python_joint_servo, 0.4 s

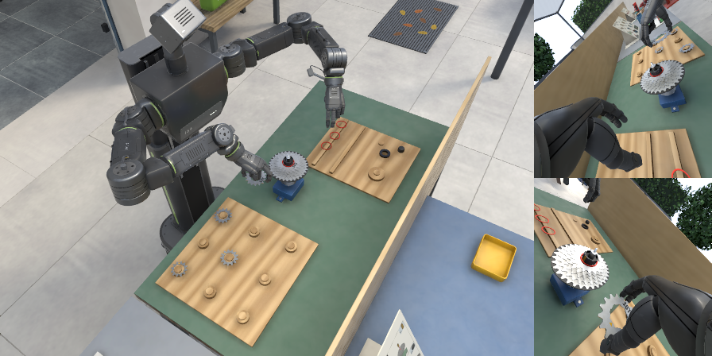R joints 109 40 -102 134 -117 67 -106, 420 -38 184, 3 0 -100, 88 47 3, 65, tips 13 0 105, 20 77 105, 5 77 105, -8 35 51, -18 34 46. L joints 96 82 -84 115 105 -64 -16, 454 297 213, 0 1 -100, -67 74 0, 50, tips 13 -8 105, 20 -70 106, 5 -71 106, -8 -33 56, -17 -33 50. Torso joints 715. Base. Camera 1067 -626 1259, -45 44 -78, 74 67 -4
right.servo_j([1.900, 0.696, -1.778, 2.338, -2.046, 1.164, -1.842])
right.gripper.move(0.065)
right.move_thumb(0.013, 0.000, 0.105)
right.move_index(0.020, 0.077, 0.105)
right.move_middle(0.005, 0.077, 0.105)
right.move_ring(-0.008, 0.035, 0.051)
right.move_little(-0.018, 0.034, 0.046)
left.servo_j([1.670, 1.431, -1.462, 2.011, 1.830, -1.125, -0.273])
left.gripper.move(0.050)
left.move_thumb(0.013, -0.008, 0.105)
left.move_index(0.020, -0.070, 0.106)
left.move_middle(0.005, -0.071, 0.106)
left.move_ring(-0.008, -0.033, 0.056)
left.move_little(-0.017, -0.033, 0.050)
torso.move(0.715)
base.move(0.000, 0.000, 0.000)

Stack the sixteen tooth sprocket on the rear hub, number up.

right.servo_j([1.917, 0.380, -1.697, 2.092, -1.961, 1.189, -1.822])
right.gripper.move(0.050)
right.move_thumb(0.013, 0.004, 0.105)
right.move_index(0.020, 0.074, 0.106)
right.move_middle(0.005, 0.075, 0.105)
right.move_little(-0.018, 0.034, 0.047)
left.servo_j([1.668, 1.432, -1.463, 2.012, 1.830, -1.121, -0.274])
left.move_index(0.020, -0.071, 0.106)
left.move_ring(-0.008, -0.034, 0.056)
torso.move(0.716)
